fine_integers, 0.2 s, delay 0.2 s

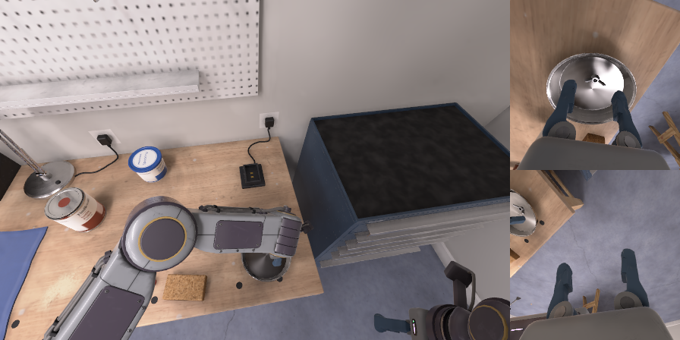R 270 -229 263, 0 0 -100, 0 -100 0, 72. L 388 3 67, 0 0 -100, -92 -40 0, 52. Base. Camera 229 19 690, 54 15 -83, 26 -96 0
27024,-22924,26326,-31412,-8,-10,7200,38770,316,6695,26215,-17253,-32,5232,0,0,0

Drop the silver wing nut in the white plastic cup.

27023,-22923,26322,-31411,-9,-9,7200,38772,349,3295,26215,-17267,17,5232,-8,-2,-2
